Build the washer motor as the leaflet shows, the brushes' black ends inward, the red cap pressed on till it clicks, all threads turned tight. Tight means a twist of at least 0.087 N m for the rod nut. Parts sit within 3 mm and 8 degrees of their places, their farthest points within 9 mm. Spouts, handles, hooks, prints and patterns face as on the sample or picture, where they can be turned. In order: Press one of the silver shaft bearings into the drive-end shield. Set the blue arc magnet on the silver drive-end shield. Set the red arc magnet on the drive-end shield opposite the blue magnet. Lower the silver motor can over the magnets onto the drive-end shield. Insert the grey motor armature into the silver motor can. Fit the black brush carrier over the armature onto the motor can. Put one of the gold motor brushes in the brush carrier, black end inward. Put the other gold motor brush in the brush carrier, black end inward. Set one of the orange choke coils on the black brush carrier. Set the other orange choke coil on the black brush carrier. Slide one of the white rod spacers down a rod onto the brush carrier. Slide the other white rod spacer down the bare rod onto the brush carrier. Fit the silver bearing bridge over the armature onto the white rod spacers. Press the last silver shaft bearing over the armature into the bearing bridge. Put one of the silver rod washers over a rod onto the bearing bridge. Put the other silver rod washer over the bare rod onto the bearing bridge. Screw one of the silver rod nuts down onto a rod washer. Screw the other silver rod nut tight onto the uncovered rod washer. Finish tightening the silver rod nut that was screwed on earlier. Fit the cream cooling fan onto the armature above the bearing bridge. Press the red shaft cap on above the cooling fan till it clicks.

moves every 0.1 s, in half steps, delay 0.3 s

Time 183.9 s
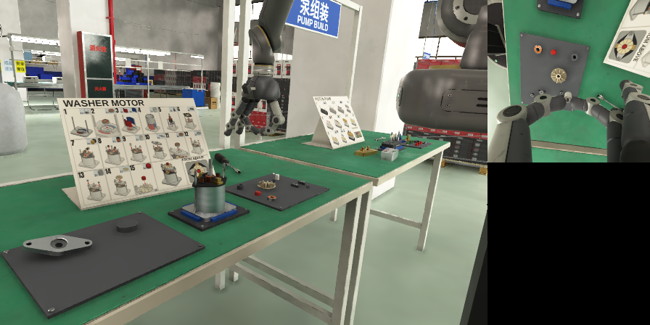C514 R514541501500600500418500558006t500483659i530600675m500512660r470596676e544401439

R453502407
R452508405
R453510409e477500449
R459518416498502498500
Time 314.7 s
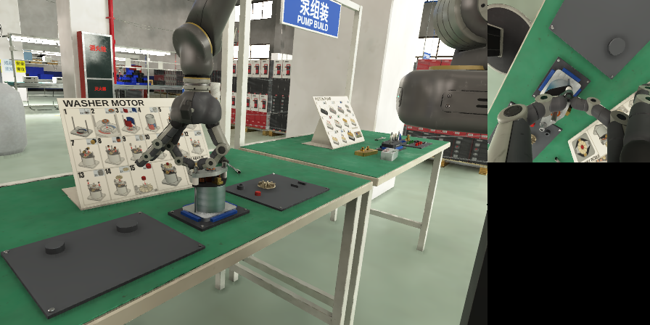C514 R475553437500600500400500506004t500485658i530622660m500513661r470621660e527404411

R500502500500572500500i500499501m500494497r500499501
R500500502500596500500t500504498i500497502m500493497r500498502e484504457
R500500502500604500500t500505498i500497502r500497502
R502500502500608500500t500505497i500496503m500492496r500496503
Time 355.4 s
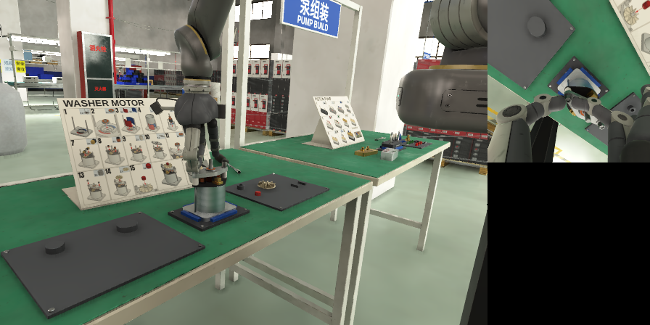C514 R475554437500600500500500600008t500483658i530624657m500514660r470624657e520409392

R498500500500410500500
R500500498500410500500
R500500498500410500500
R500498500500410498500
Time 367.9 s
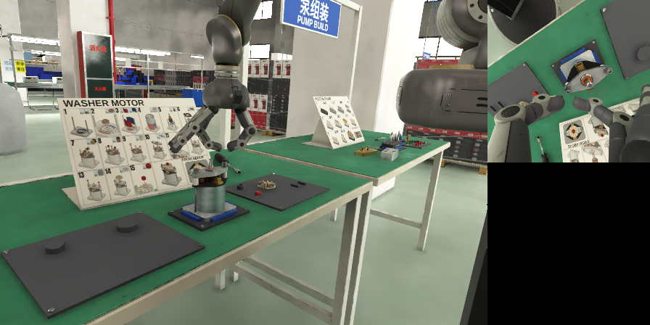C514 R491546453500600500404500472012t500481658i530624657m500517660r470624657e538396420

R500518500
R500514500
R500510500
R500506500
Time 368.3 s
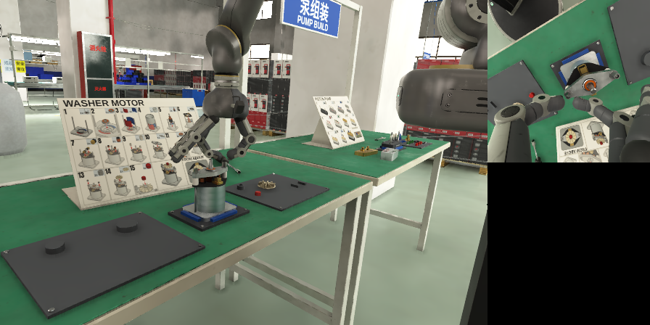C514 R491551453500600500405500469012t500481658i530624657m500517660r470624657e535399422

R500504500
hold
hold
Rt500505500m500496501
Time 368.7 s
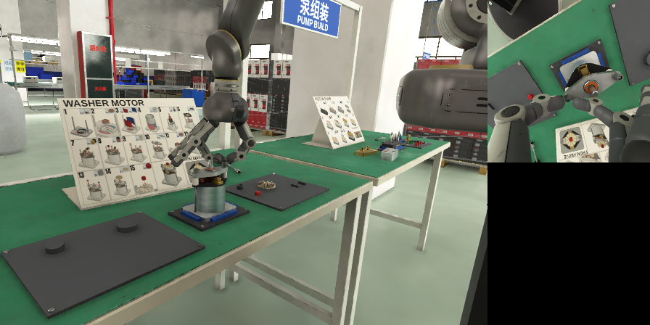C514 R491553453500600500405500469012t500481658i530624657m500517660r470624657e534400423

Rt500506500
Rm500495500
Rt500504500m500494500
Rt500499499m500494499
Rt500500499m500499499
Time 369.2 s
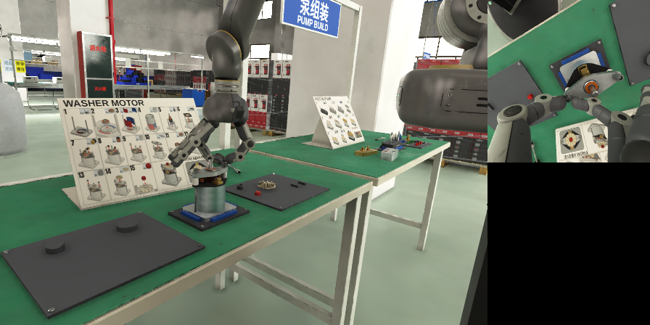C514 R491553453500600500405500469006t500485658i530624657m500514661r470624657e534401423

Rt500507495i500497503m500489493r500498502
Rt500515490i500493506m500480485r500495505
Rt500519487m500472479r500491507
Ri500492506r500491507
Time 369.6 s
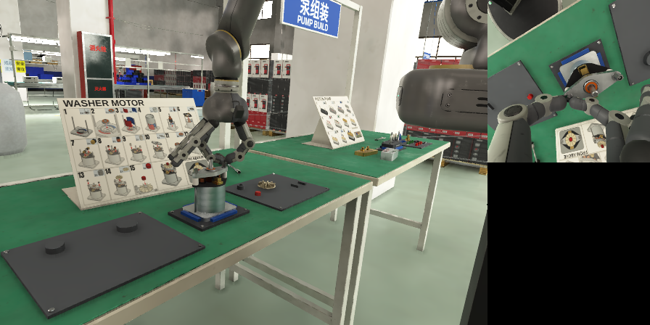C514 R491553453500600500405500469003t500484658i530624657m500511661r470624657e534400423

Rt500520487i500492506m500471479r500492506
Ri500492506r500492505
Ri500492505m500471478r500492505
R500502500500506500500i500492505r500492505
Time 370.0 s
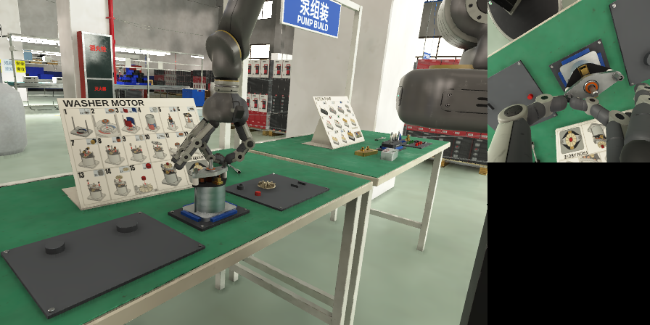C514 R491553453500600500405500469003t500485658i530617664m500511660r470616664e534401423

R500502500500534500500i500492505r500492505
R500502502500562500500i500492505r500492505
R498502502500576500500i500492504r500492504
R498502502500580500500
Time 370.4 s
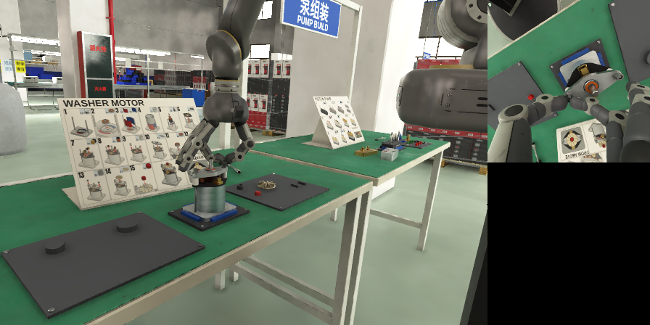C514 R491553454500600500404500473003t500486659i530607670m500512661r470606670e534401423

R500502502500580500500
R500502502502578500500i500496501r500497501
R500502502502578500500
R500502502500578502500
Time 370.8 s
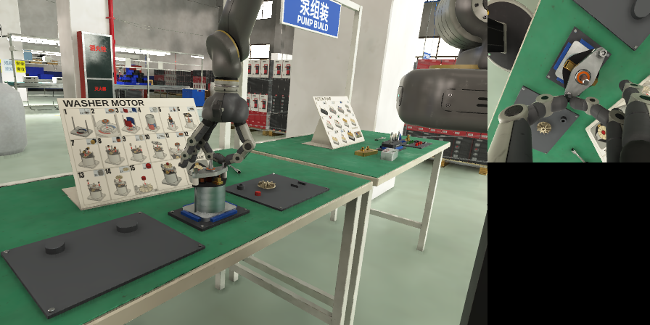C514 R491553454500600500404500530003t500486659i530598675m500512661r470597675e531401418

R500502502500578502500
R500500502500578500500
R500500502500580500500e480516459
R500502502502580500500
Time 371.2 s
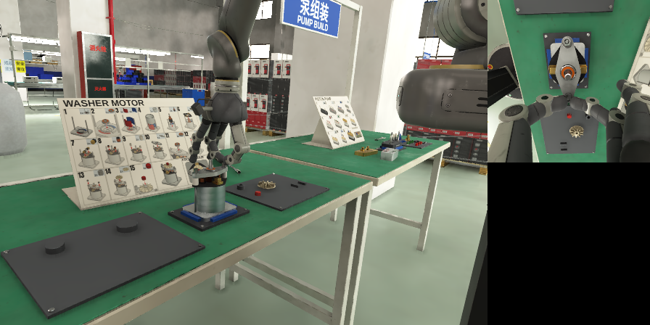C514 R491553454500600500438500578003t500486659i530594676m500512661r470595676e528403412

R500502502502578500500
R500502502500572500500
R500502502500544500500
R500502502500516500500
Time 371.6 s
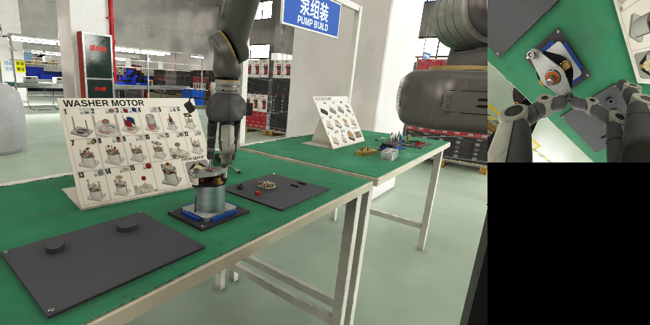C514 R491553454500600500493500600003t500485659i530594676m500512661r470595676e524405404

hold
hold
Rt500510494m500483490
Rt500500499m500499500
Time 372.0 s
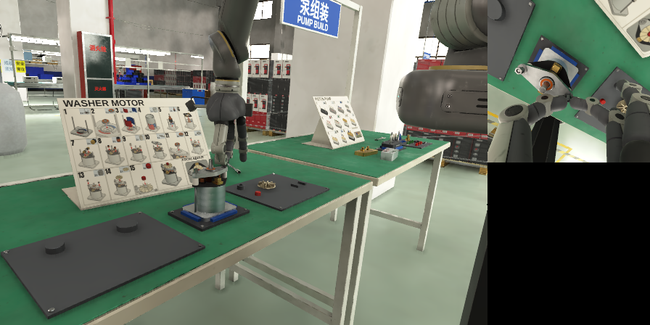C514 R491553454500600500521500598003t500485659i530594676m500512661r470595676e522407400

Rt500498500m500501500
Rt500497500m500503500
Rt500497500m500504500
R500500500i500502499r500502499
Ri500504498r500504498
Rt500500499i500514493r500515492
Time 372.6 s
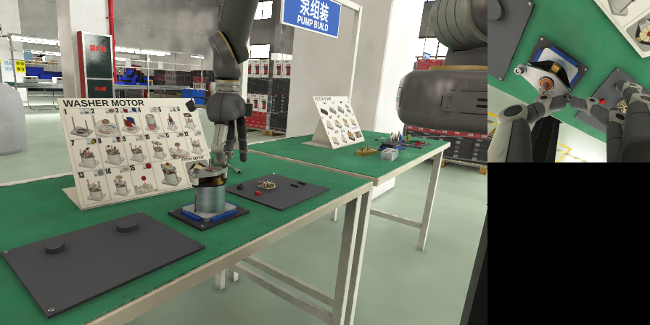C514 R491554454500600500521500598005t500484659i530594676m500512661r470595676e522407400

Rt500501499i500522488r500520488
Ri500520488m500500499r500519488
Ri500515489r500516489
Ri500509492r500510492
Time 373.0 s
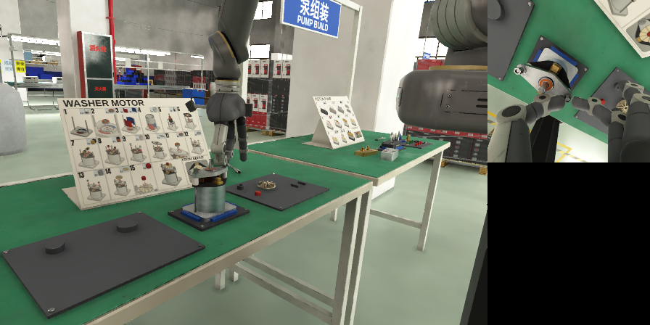C514 R491554454500600500521500598010t500482659i530599674m500515661r470600674e522408400

Rt500501500r500506495
R500500500500478500500i500504497r500503497
R500500500500442500500
R500500500500418500500i500501499
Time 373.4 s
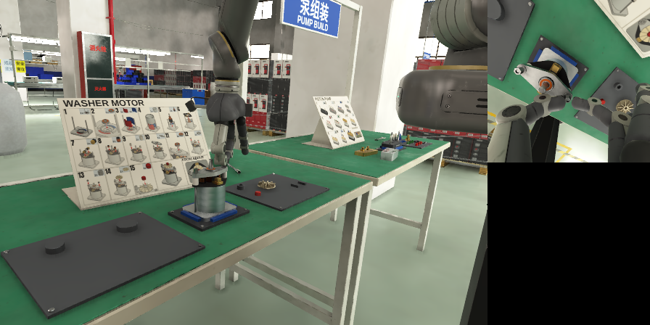C514 R491554454500600500521500598009t500482658i530620660m500515660r470621660e522407400

R500498500500410500500
R500498500500408500500
R498500500500410500500
R500500500500432500500i500503497
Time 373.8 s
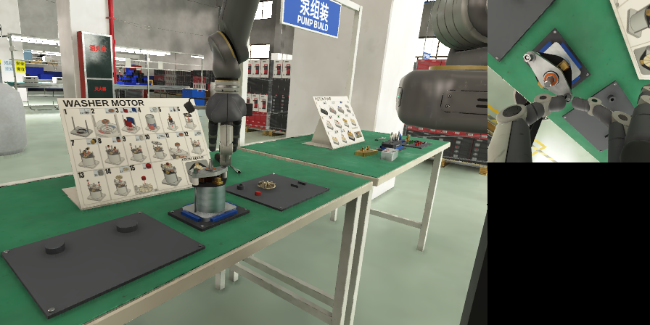C514 R491554454500600500483500599009t500483658i530625657m500515660r470624657e524405405

R500500500500468500500i500503497
Ri500503497
Ri500503497
Rt500505500i500506495m500495500
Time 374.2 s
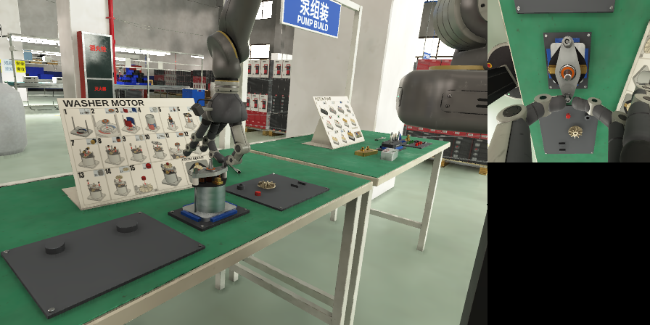C514 R491554454500600500428500569009t500483658i530620661m500515660r470624657e528403412

hold
Rt500505500m500495500
Rt500500499m500499500
Rt500507495i500499501m500489493r500497503
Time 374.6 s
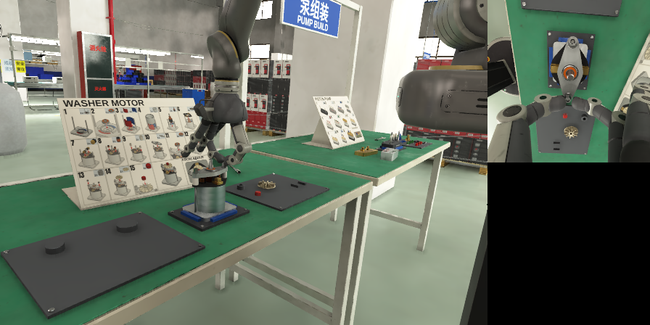C514 R491554454500600500425500566007t500484658i530619662m500514660r470624657e528403413

Rt500514490i500495504m500479485r500494505
Rt500519486i500491507m500472478r500493506
Ri500492507m500472479r500492506
Rt500520487i500492506m500471479r500492506
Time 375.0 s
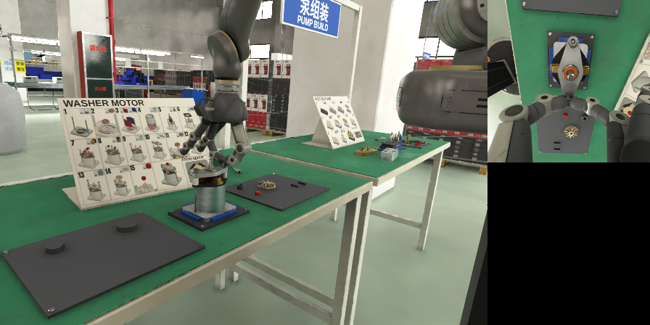C514 R491554454500600500425500567004t500485659i530624657m500512660r470624657e528403413

R500500502500516500500i500492506r500492506
R500500502500542500500i500492505r500492505
R500500502500562500500i500492505m500471478r500492505
R500500500500568500500i500493504r500492505
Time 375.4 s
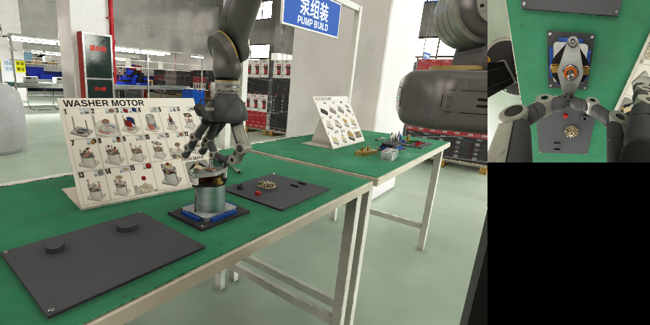C514 R491554454500600500425500567004t500485659i530615665m500512660r470615664e528403413

R498500500500570500500t500519486i500492504r500492505
R500500500500570500500r500492505
R500500500502568500500i500494503r500493503e482514465
R500500500502568500500i500494503
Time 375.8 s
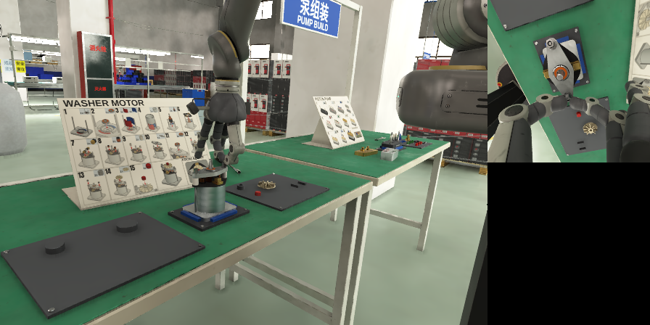C514 R491553454500600500458500591002t500486659i530606671m500511660r470606670e526404408

R500500500500552500500
R500500500500526500500r500498501
hold
hold
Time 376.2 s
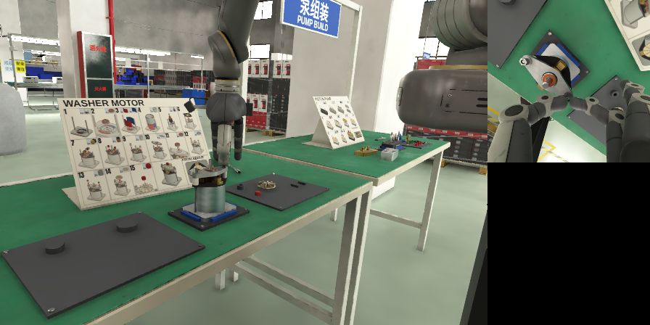C514 R491553454500600500509500600002t500486659i530598675m500511660r470597675e523407401

Rt500515490m500477485
Rt500505497m500491496
Rt500499500m500501500r500501499
Rt500498500m500502500
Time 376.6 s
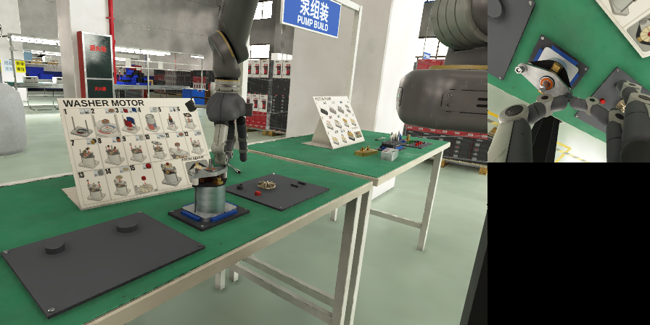C514 R491553454500600500520500598003t500486659i530595676m500512661r470595676e522407400

Rt500496500m500504500
hold
Rt500498500i500505497r500505498
R500500500t500500499i500517491r500517491
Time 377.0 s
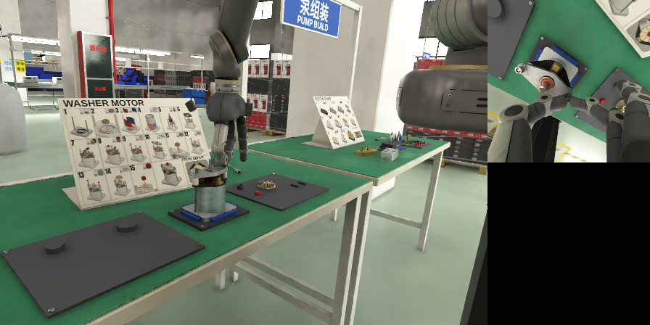C514 R491553454500600500520500598004t500485659i530595676m500512661r470595676e522407400

Ri500517490r500520488
Rt500501499i500516490m500500499r500519488
Ri500513490r500514490
Ri500512491r500509493
